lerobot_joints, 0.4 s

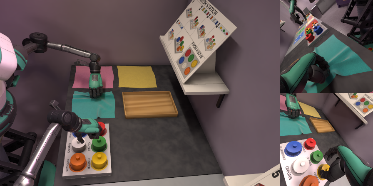R joints 85 59 -59 130 -110 77 -144, 467 -108 927, 0 0 -100, 84 54 0, 40, tips 15 20 124, 23 75 126, 6 75 125, -10 40 66, -21 39 59. L joints 74 78 -68 98 119 -73 -78, 464 317 794, 1 1 -100, 0 100 1, 0, tips 17 -46 120, 21 -59 124, 4 -54 124, -13 -55 122, -28 -57 109. Torso joints 158. Base. Camera 538 -733 1694, 15 76 -64, 99 -11 10
{"right_j1.pos": 84.6, "right_j2.pos": 59.1, "right_j3.pos": -59.0, "right_j4.pos": 130.2, "right_j5.pos": -109.7, "right_j6.pos": 76.6, "right_j7.pos": -144.5, "right_grip.pos": 42, "right_thumb_x.pos": 14.9, "right_thumb_y.pos": 19.7, "right_thumb_z.pos": 124.2, "right_index_x.pos": 23.4, "right_index_y.pos": 74.7, "right_index_z.pos": 125.6, "right_middle_x.pos": 6.4, "right_middle_y.pos": 74.5, "right_middle_z.pos": 125.4, "right_ring_x.pos": -9.8, "right_ring_y.pos": 40.3, "right_ring_z.pos": 66.0, "right_little_x.pos": -21.4, "right_little_y.pos": 38.9, "right_little_z.pos": 59.4, "left_j1.pos": 73.9, "left_j2.pos": 77.8, "left_j3.pos": -68.2, "left_j4.pos": 98.0, "left_j5.pos": 118.7, "left_j6.pos": -72.7, "left_j7.pos": -78.3, "left_grip.pos": 0, "left_thumb_x.pos": 17.4, "left_thumb_y.pos": -46.0, "left_thumb_z.pos": 119.9, "left_index_x.pos": 21.1, "left_index_y.pos": -59.3, "left_index_z.pos": 124.2, "left_middle_x.pos": 3.9, "left_middle_y.pos": -54.4, "left_middle_z.pos": 124.0, "left_ring_x.pos": -12.6, "left_ring_y.pos": -55.3, "left_ring_z.pos": 121.7, "left_little_x.pos": -27.9, "left_little_y.pos": -57.0, "left_little_z.pos": 109.5, "t1.pos": 158.1, "forward.pos": 0.0, "left.pos": 0.0, "turn_left.pos": 0.0}

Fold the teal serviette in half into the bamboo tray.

{"right_j1.pos": 84.6, "right_j2.pos": 59.1, "right_j3.pos": -59.0, "right_j4.pos": 130.2, "right_j5.pos": -109.7, "right_j6.pos": 76.6, "right_j7.pos": -144.5, "right_grip.pos": 42, "right_thumb_x.pos": 15.0, "right_thumb_y.pos": 19.6, "right_thumb_z.pos": 124.2, "right_index_x.pos": 23.4, "right_index_y.pos": 74.7, "right_index_z.pos": 125.5, "right_middle_x.pos": 6.4, "right_middle_y.pos": 74.6, "right_middle_z.pos": 125.4, "right_ring_x.pos": -9.9, "right_ring_y.pos": 40.4, "right_ring_z.pos": 66.7, "right_little_x.pos": -21.1, "right_little_y.pos": 39.1, "right_little_z.pos": 58.8, "left_j1.pos": 74.2, "left_j2.pos": 78.0, "left_j3.pos": -68.0, "left_j4.pos": 98.3, "left_j5.pos": 118.8, "left_j6.pos": -73.2, "left_j7.pos": -77.9, "left_grip.pos": 0, "left_thumb_x.pos": 17.4, "left_thumb_y.pos": -55.1, "left_thumb_z.pos": 117.1, "left_index_x.pos": 20.5, "left_index_y.pos": -50.1, "left_index_z.pos": 121.4, "left_middle_x.pos": 4.6, "left_middle_y.pos": -49.6, "left_middle_z.pos": 122.3, "left_ring_x.pos": -12.6, "left_ring_y.pos": -53.0, "left_ring_z.pos": 121.7, "left_little_x.pos": -27.9, "left_little_y.pos": -54.5, "left_little_z.pos": 109.4, "t1.pos": 158.0, "forward.pos": 0.0, "left.pos": 0.0, "turn_left.pos": 0.0}
